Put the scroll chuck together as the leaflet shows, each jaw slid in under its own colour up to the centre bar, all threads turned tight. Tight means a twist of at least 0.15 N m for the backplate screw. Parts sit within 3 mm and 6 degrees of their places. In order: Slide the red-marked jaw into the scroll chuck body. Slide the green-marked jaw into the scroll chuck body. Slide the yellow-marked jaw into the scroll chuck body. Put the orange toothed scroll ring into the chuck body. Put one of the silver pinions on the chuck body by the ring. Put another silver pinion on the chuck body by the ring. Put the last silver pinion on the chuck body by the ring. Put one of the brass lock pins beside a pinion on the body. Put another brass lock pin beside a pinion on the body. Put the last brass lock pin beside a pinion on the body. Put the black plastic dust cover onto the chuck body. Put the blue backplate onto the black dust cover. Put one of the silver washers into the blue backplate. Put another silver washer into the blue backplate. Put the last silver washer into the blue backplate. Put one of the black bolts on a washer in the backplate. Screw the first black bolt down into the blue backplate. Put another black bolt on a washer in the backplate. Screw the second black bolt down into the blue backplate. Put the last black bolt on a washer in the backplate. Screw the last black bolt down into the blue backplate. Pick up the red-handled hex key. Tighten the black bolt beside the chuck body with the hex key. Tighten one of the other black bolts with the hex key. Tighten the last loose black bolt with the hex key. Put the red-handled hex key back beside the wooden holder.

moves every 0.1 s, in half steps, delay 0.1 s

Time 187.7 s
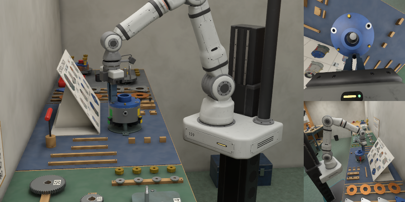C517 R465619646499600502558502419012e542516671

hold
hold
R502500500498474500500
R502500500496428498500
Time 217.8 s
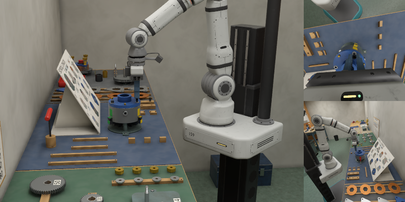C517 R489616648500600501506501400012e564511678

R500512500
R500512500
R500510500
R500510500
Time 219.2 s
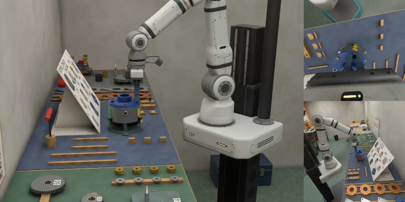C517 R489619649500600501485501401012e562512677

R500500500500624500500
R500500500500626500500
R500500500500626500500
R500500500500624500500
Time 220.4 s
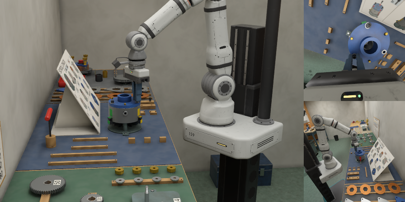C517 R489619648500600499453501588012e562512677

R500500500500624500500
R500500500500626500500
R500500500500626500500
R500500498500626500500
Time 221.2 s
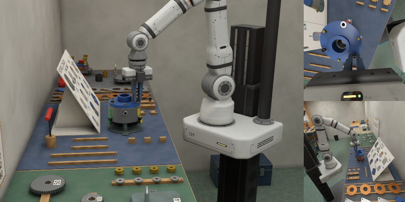C517 R489619648498600500595502532012e563511677

R500500500500626500500
R500500500500624500500
R500500500500616502500
R500500500500576502500
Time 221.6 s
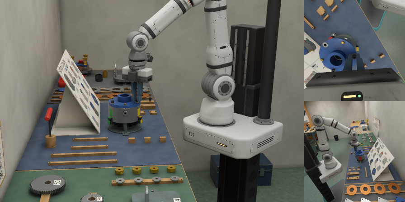C517 R489619649499600501579501439012e563511677

R500500500500532500500
R500500500500506500500
hold
R500500500500500500500
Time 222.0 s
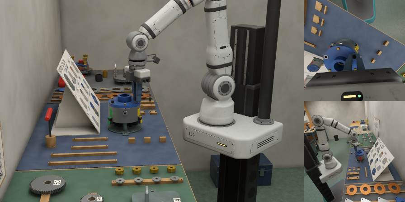C517 R489619649499600501562502422012e563511677

R500500500500500500510
R500500500500500500507
hold
hold
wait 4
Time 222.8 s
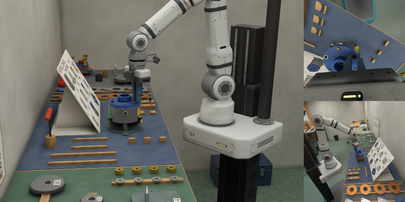C517 R489619648499600501562502422019e563511677

R500500500500474500500
R500500500498428498500
R500498500498390498500
R500498500500376498500
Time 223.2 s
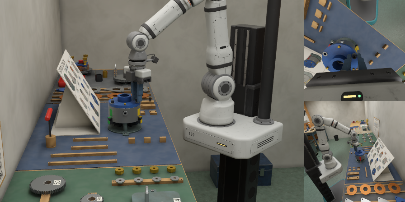C517 R489619648499600500577501437019e562511677

R500500500500374500500
R500500500500374500500
R500500500500374500500
R500500500500374500500
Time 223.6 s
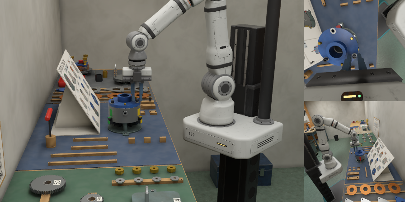C517 R489619649499600500596501529019e562511677

R500500500500374500500
R500500500500374500500
R500500500500374500500
R500500500500374500500
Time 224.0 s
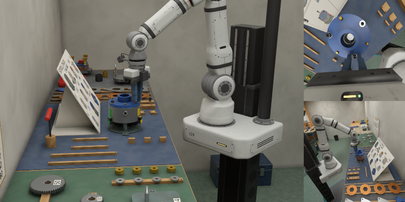C517 R489619648499600500539501592019e563511677

R500500500500374500500
R500498500500374500500
R500498500502374500500
R500500500502374500500
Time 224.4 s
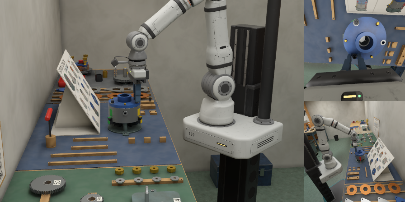C517 R489619648499600499464500593019e562511677

R500500500500374500500
R500500500500374500500
R500500500500374500500
R500500500500372500500
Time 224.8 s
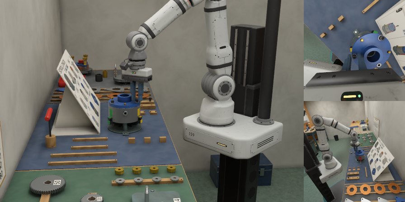C517 R489619648499600500405499531019e562511677

R500500500500372500500
R500500500500374500500
R502500500500374500500
R500500500500374500500
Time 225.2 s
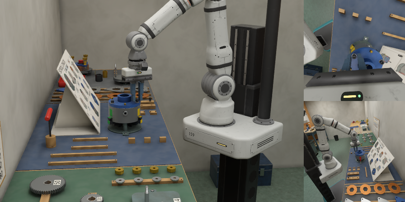C517 R489619648500600500416499446019e562512677

R500498500500374500500
R500500500500374500500
R500500500500400502481
R500500500500446502500
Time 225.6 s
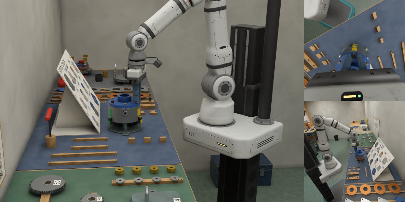C517 R489619648500600500488500401019e562512677

R500498500500484500500
hold
hold
hold
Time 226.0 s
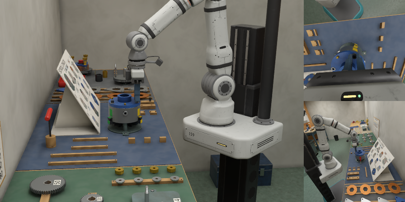C517 R489619649500600500512500401012e562512677

R500500500500528500500
R500500500500574500500
R500500500500610500500
R500500500500624500500
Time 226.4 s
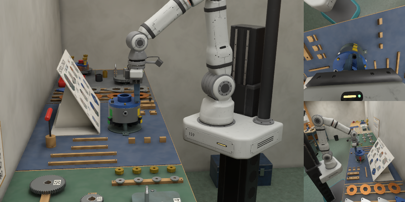C517 R489619648500600500489500401012e562512677

R500500500500626500500
R500500500500626500500
R500500500500626500500
R500500500500626500500
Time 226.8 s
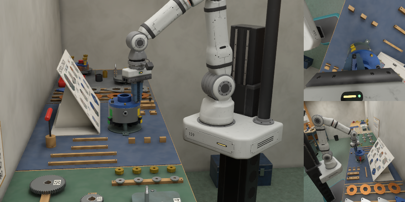C517 R489619648500600500417500444012e562512677

R500500500500626500500
R500500500500626500500
R500500500500626500500
R500500500500626500500
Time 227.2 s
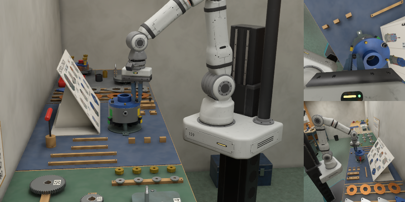C517 R489619648500600500404500528012e562512677

R500500500500626500500
R500500500500628500500
R500500500500628500500
R500500500500626500500
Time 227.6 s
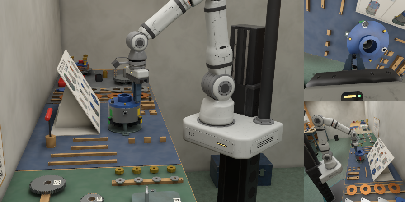C517 R489619648499600500461500592012e562512677

R500500500500626500500
R500500500500626500500
R500500500500626500500
R500500500500626500500
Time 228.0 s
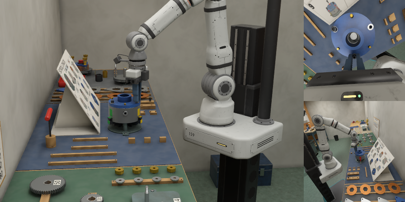C517 R489619649499600500546500589012e562512677

R500500500500626500500
R500500500500626500500
R500500500500626500500
R500500500500626500500
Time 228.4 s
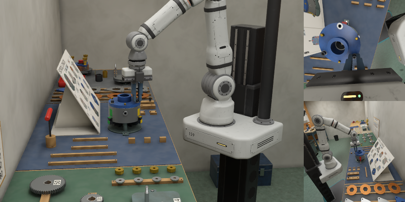C517 R489619649499600500598501521012e562512677

R500500500500626500500
R500500500500628500500
R500500500500600500500
R500500500500554500500
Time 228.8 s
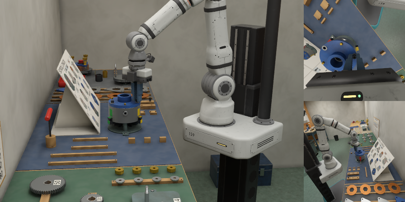C517 R489619649500600500572500430012e562512677

hold
hold
hold
R500500500500500500510
R500500500500500500507
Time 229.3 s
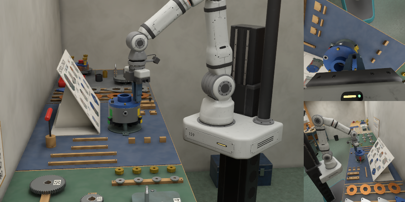C517 R489619649499600500562500421012e562512677

hold
hold
R500500500500474500500
R500500500500426500500
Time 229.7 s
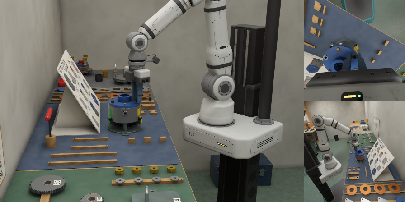C517 R489619649499600500562500421019e562512677

R500500500500390500500
R500500500500376500500
R500498500500374500500
R500498500500374500500
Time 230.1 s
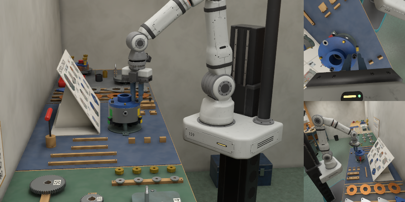C517 R489619648499600500597501474019e562512677

R500500500500374500500
R500500500500374500500
R500500500500374500500
R500500500500374500500
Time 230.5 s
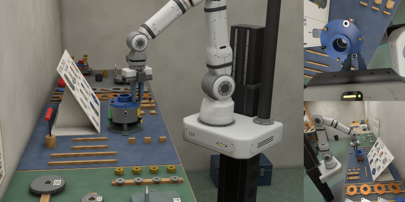C517 R489619648499600500574501567019e562511677

R500500500500374500500
R500500500500374500500
R500500500500374500500
R500500500502374500500
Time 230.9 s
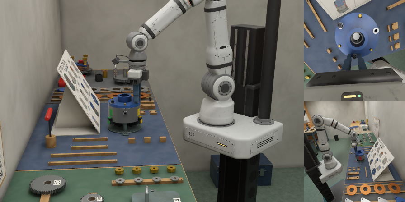C517 R489619648499600500496500600019e562511677

R500500500502374500500
R500498500500374500500
R500498500500374500500
R500500500500374500500
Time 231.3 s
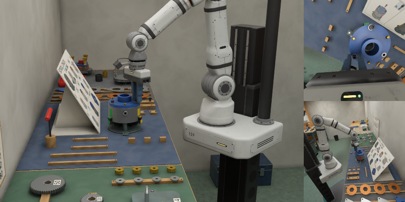C517 R489619648499600500428500569019e562512677

R500500500500374500500
R500500500500374500500
R500500500500374500500
R500500500500374500500
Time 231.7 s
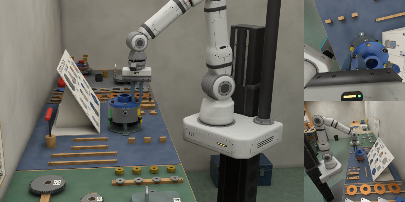C517 R489619648499600500401499488019e562512677

R500500500500374500500
R500500500500374500500
R500500500500374500500
R500500500500374500500
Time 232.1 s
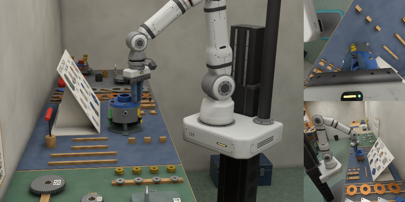C517 R489619648500600500446500416019e562512677

R500500500500400502481
R500498500500446502500
hold
R500500500
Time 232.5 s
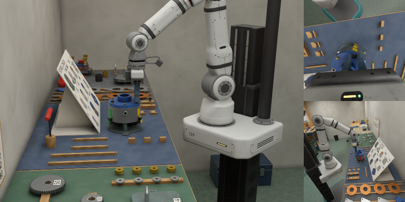C517 R489619648499600500510500400014e562512677

hold
hold
R500500500500526500500
R500500500500574500500
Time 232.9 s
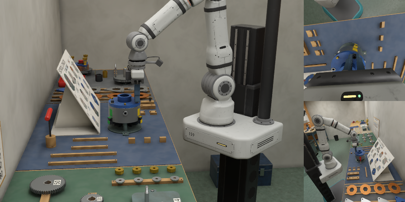C517 R489619649499600500509500400012e562511677

R500500500500610500500
R500500500500624500500
R500500500500626500500
R500500500500626500500
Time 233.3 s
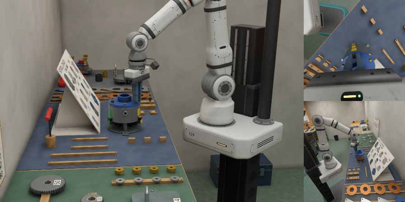C517 R489619649499600500439500421012e562512677

R500500500500626500500
R500500500500626500500
R500500500500626500500
R500500500500626500500
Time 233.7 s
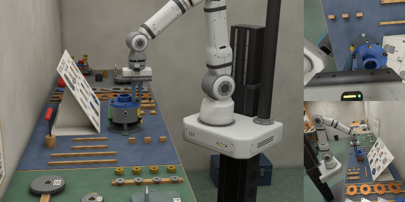C517 R489619648500600500400500496012e562512677

R500500500500628500500
R500500500500628502500
R500500500500626502500
R500500500500626500500
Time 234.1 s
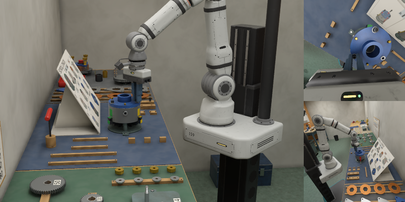C517 R489619648499600500434499575012e562512677

R500500500500626500500
R500500500500626500500
R500500500500626500500
R500500500500626500500
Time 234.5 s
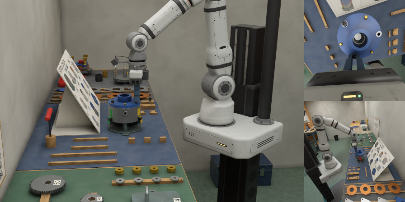C517 R489619649500600500515500599012e562512677

R500500500500626500500
R500500500500626500500
R500500500500626502500
R500500500500626502500
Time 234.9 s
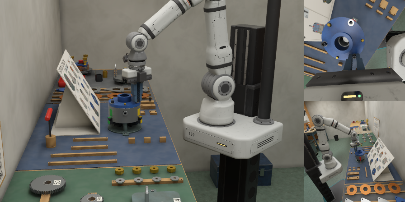C517 R489620649500600500586500551012e562512677

R500500500500626500500
R500500500500628500500
R500500500500628500500
R500500500500626500500
